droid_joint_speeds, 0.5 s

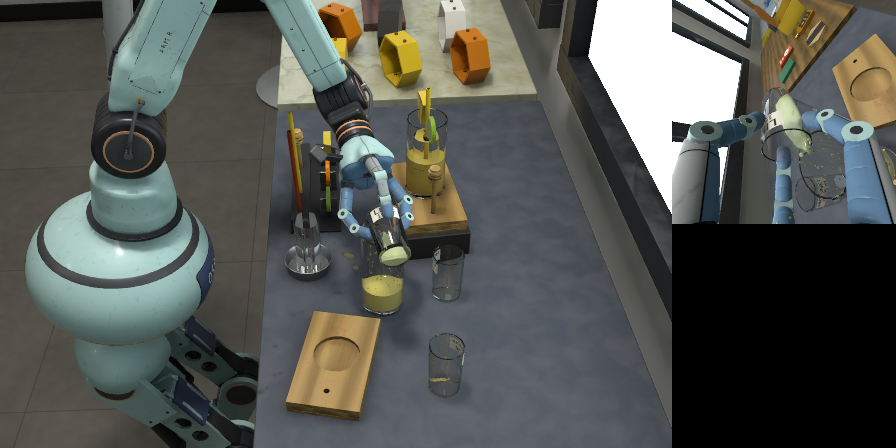R joints -6 15 134 -90 69 -23, 379 -193 196, 23 -91 -34, -7 33 -94, 45, tips 0 -31 146, 27 15 145, -26 15 145. Torso joints 272. Base. Camera 306 -1176 997, 0 78 -63, 100 -3 -4

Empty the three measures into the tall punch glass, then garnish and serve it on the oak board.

[-0.07, 0.16, 0.01, -0.08, 0.29, 0.16, 0.79, 0.000, 0.000, 0.000, 0.000, 0.000, 0.000, 0.000, 0.000, 0.000, 0.000, 0.000, 0.000, 0.000]
